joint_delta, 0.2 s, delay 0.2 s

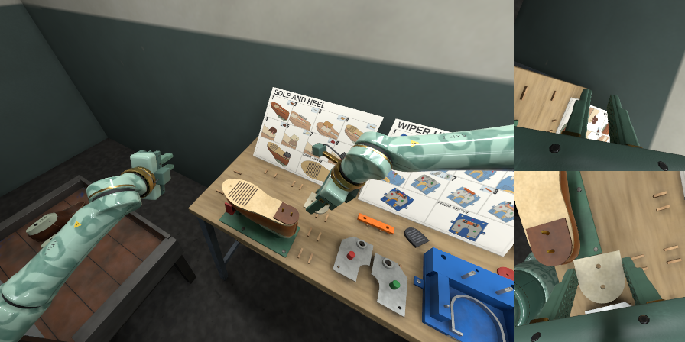R joints 104 45 -120 113 -114 55 -1, 459 -160 972, 20 27 -94, 83 -55 1, 56. L joints 18 37 -23 119 24 -65 144, 556 251 1024, 91 -8 -40, 40 -5 91, 22. Torso joints 385. Base. Head 0 46. Camera 131 0 1424, 70 0 -72, 0 -100 0

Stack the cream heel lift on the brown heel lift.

R508487507551474520543490 L500500500500500499500500 B500500500 E500500
